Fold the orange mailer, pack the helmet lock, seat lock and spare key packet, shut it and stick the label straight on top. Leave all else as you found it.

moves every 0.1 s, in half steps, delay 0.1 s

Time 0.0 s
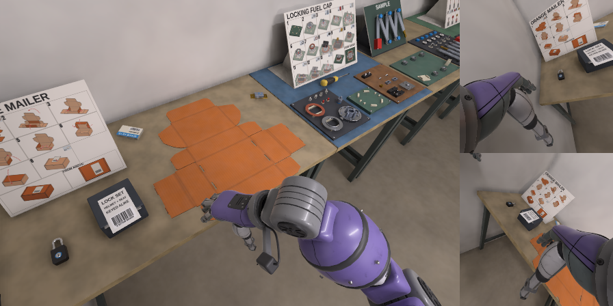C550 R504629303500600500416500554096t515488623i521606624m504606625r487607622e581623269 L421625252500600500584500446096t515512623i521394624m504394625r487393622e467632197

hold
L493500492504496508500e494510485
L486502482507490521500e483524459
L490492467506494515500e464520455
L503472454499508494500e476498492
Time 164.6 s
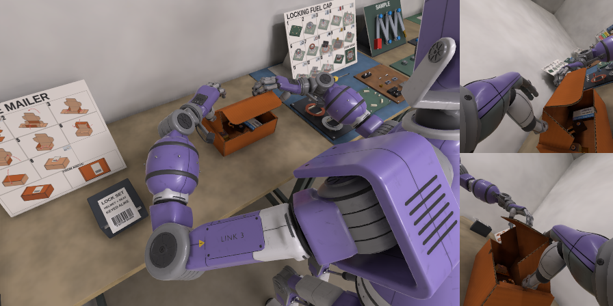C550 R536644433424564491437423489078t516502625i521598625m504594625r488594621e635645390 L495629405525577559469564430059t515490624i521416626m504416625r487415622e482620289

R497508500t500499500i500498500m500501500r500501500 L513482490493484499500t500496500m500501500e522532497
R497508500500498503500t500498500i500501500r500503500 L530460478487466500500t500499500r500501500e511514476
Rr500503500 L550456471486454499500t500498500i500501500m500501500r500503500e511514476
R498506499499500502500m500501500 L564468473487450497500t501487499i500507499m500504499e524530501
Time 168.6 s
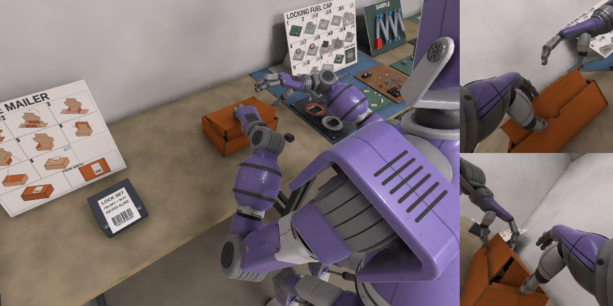C550 R539639435423563490438422489090t517491624i521597625m504595625r488594621e636645391 L519649406486586549527551418054t516486624i521417625m504417626r487422622e514650296

R554438506t498508501i500499501 L512530481i500496500m500495500r500491500
R542450505t498508501r500502500 L511534483t499505500i500496500m500496499
R523474503 L509532489
Rt499501500 L505528494i500501500
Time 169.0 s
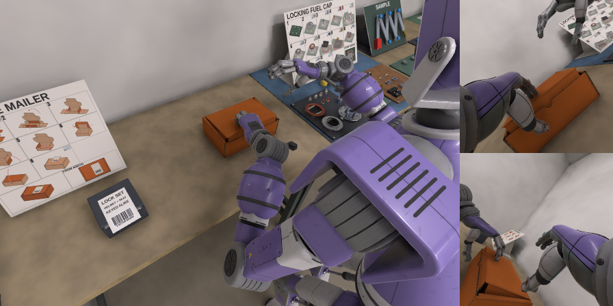C550 R549628436423563490438422489084t516497624i521597626m504596625r488597621e644641393 L522655402484587547527550418067t515492625i521410625m504410625r487414621e516651291

L502520497i500502500m500502500
R497500500 Li500503500m500503500
L501494498i500503500m500504500
L498478493i500503500m500505500
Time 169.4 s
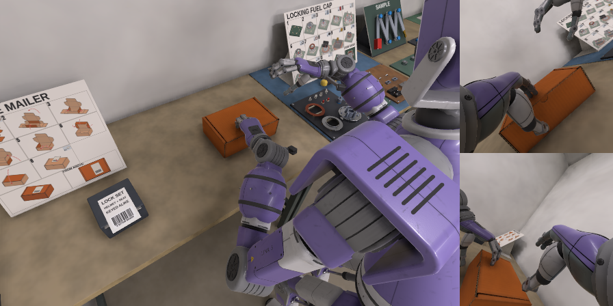C550 R549627436423563490438422489084t515498624i521596626m504596625r488597621e645641393 L522657402484587547527550418068t515493625i521411625m504410625r487413621e517651289

L492454481i500503500
L485438463i500501500
L479428443
L479438443m500499500
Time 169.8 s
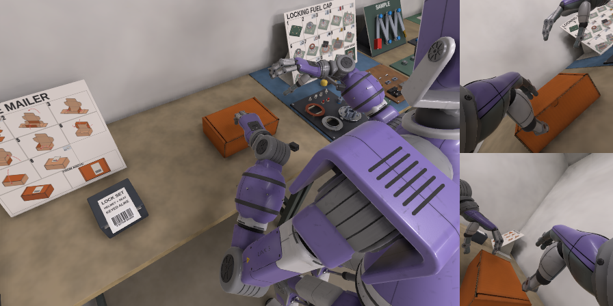C550 R549627436423563490438422489084t515498624i521596626m504596625r488597621e645641393 L520647396484587547527550418064t515493625i521414625m504414625r487413621e514650288

L489464466
hold
hold
hold
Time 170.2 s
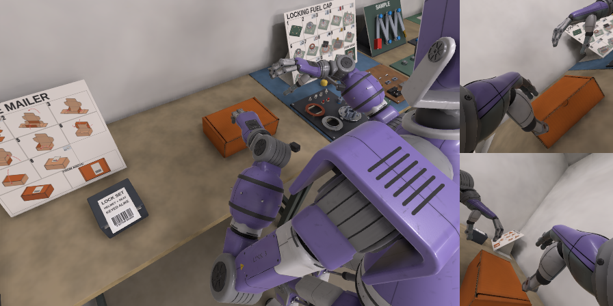C550 R549627436423563490438422489084t515498624i521596626m504596625r488597621e645641393 L518641390484587547527550418064t515493625i521414625m504413625r487413621e509647284

Li500499500
Lt500503500i499495501m500510498r500504500
Lt500510501i497488501m500529485r500519493
Lt500516499i495484499m501537467r502541473
Lt500515498i495487497m502530456r502539455
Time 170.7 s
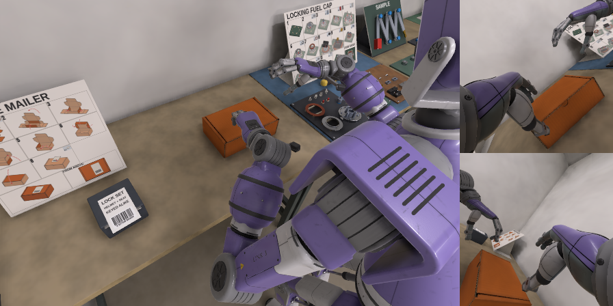C550 R549627436423563490438422489084t515498624i521596626m504596625r488597621e645641393 L518641390484587547527550418066t515500625i519404626m504435615r487428617e509647284

Lm502514471r504522455
Li499498499r501506473
Lm500501494
Lm500500495r500500497
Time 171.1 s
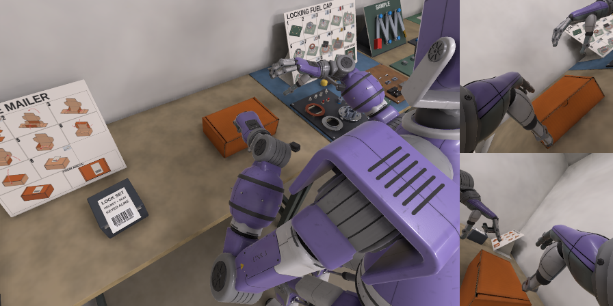C550 R549627436423563490438422489084t515498624i521596626m504596625r488597621e645641393 L518641390484587547527550418070t515512623i515398625m506457579r490460568e509647284

L491504493498504496500t500496501i500501500e477484484
L468514473491514485500t500495502i500506502e442454450
L444518454487522477500i500501500
L433518443488524473500t500494501i500501500
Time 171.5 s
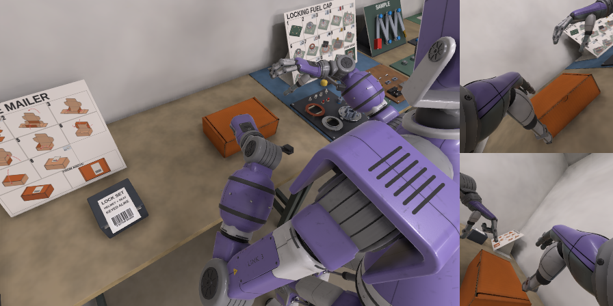C550 R549627436423562490438422489084t515498624i521596626m504596625r488597621e645641393 L514643386493589544525544414064t515508624i515403626m506457574r490460566e504643280

L433512440492520474500t500484503i500511502m500500498r500500498
L433506440496516479500t500499500i500502500m500499500r500501500
L433504440499512482500t500500499i500500499m500500501r500500501
L433504440503510487500t500504498i500497498m500500501r500500501
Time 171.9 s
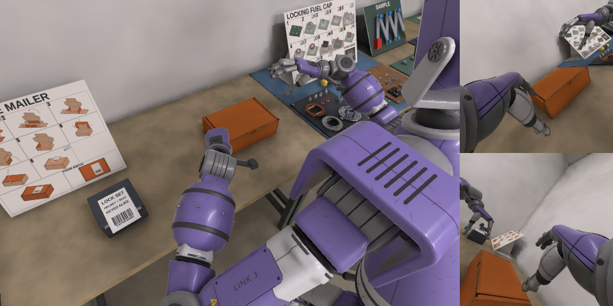C550 R549627436423562490438422489084t515498624i521596626m504596625r488597621e645641393 L500645373514591539519536409053t515500626i515407627m506456574r490460565e489619260

L436502443506506492500t500500499i500501499
L455500457506504495500t500497500i500503500
L469500468507502498500t500496500i500503500
L469500471506500499500t500497500i500501500
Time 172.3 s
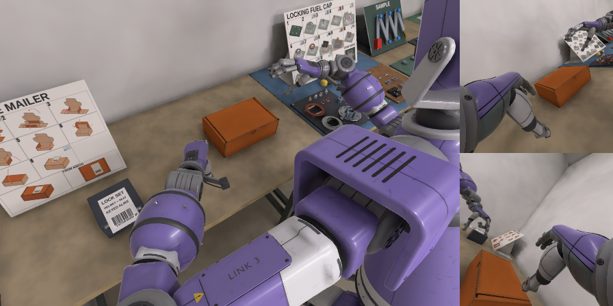C550 R549627436423562490438422489084t515498624i521596626m504596625r488597621e645641393 L489646362521588542517539410052t515499625i515408626m506456574r490460566e481581253

L464500465507498501500t500489501i500512501m500500498r500500498e495420519
L455502450510500500500t500499500i500503500m499500500r499500500e501424516
L444502439514500501500t500498499i500502499m500500501r500500501e502438517
L443504433516498505500t500500499i500500499m500500501r500500501
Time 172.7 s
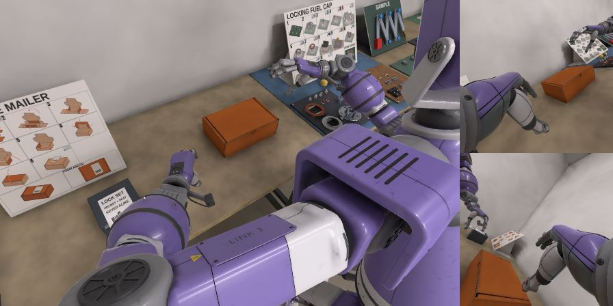C550 R549627436423563490438422489084t515498624i521596626m504596625r488597621e645641393 L480645354520585548517545413043t515494625i515414626m506457574r490460565e481568256

R500502500 L445508434518496506500t500498500i500504500
L444510431519496508500t500495500
L443512430518496509500i500505500
L444512431518496509500
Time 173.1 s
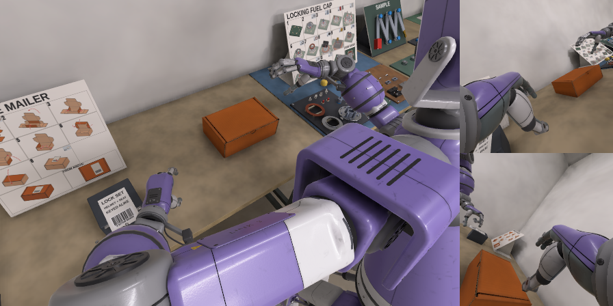C550 R549627436423563490438422489084t515498624i521596626m504596625r488597621e645641393 L468647339515579560517557420039t515491625i515417626m506456574r490460566e481563257

L447512434520494510500t500496500i500505500
L447516431520494510500t500496500
L448516430520494513500i500505500
L448518430520494513500t500496500
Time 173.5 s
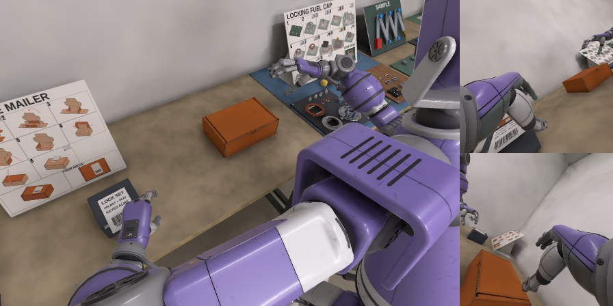C550 R549627436423563490438422489084t515498624i521596626m504596625r488597621e645641393 L456649325506570571515569430032t515486624i515423626m506456574r490460566e482568254

L450518431520492513500t500496500i500505500
L450522431520492513500t500496500
L450522431520492513500t500496500i500505500
L450522431521492516500t500496500i500504500
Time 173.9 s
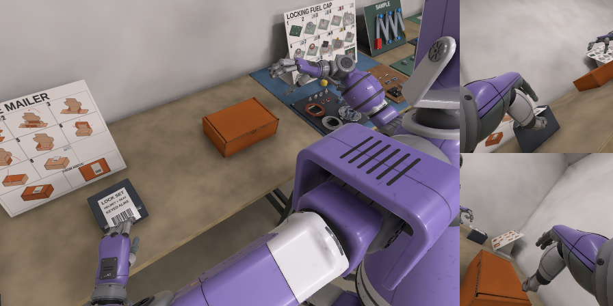C550 R549627436423563490438422489084t515498624i521596626m504596625r488597621e645641393 L443653308495557582510582443024t515482624i516428626m506457574r490460566e483585250

L457518441517492513500t500496500
L475512468509496507500t500496500
L490506490503498502500t500498500
Lt500493499i500508498m500500499r500500499
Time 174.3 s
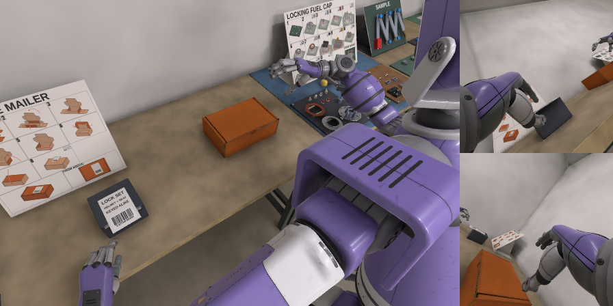C550 R549627436423563490438422489084t515498624i521596626m504596625r488597621e645641393 L438655300489550586506586450019t515477624i516431626m506457574r490460566e486596249

Lt499497500i499501500m500499500r501500500
L499500507t499500500m500500501r501500500
L496502528t500502500m500500501r500500501
L494504546500498500500t500502500i500498500r499500500
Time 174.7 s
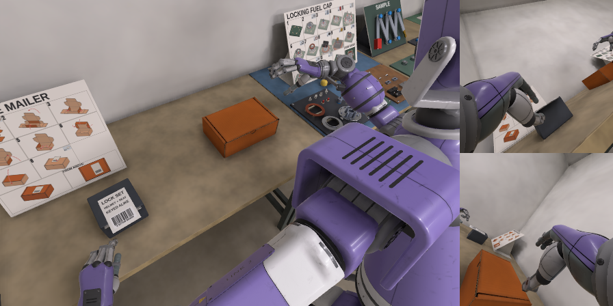C550 R549627436423563490438422489084t515498624i521596626m504596625r488597621e645641393 L437655301489550586506586450015t515475624i515432625m506456574r491460566e486597249

L494504554i500498500
L495502549i500499500
L495502542
L496500535
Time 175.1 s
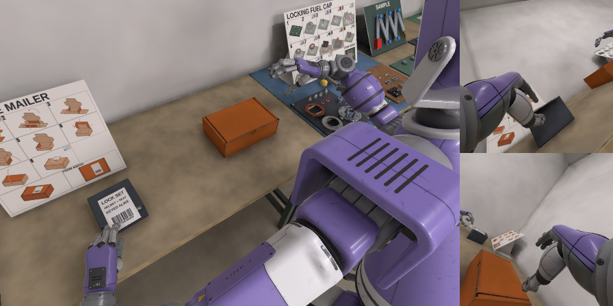C550 R549627436423563490438422489084t515498624i521596626m504596625r488597621e645641393 L436656312488550586507586450017t515476624i515431626m506456575r490460566e485598251

L497500518
L498500506
hold
Lt500496500i500504500
Lt500495500i500505500
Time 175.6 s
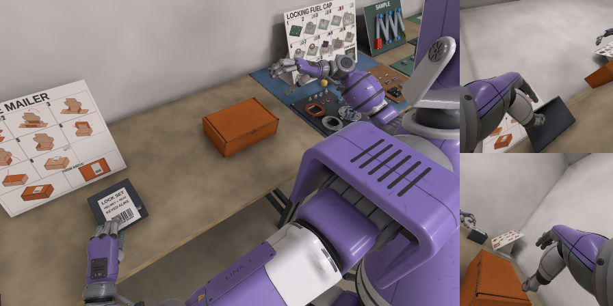C550 R549627436423563490438422489084t515498624i521596626m504596625r488597621e645641393 L435656316488550586507586450017t515476624i515431626m506456575r490460566e485599251

Li500506500
Lt500496500i500506500
Lt500496500i500506500
Li501506500
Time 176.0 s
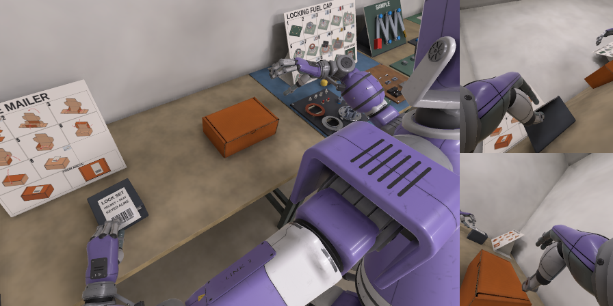C550 R549627436423563490438422489084t515498624i521596626m504596625r488597621e645641393 L435656316488550586507586450009t515471624i515437626m506456575r490460566e485599251

Lt500496500i501506500
Lt500496500i501506500
Lt500496500i501506500
Lt500496500
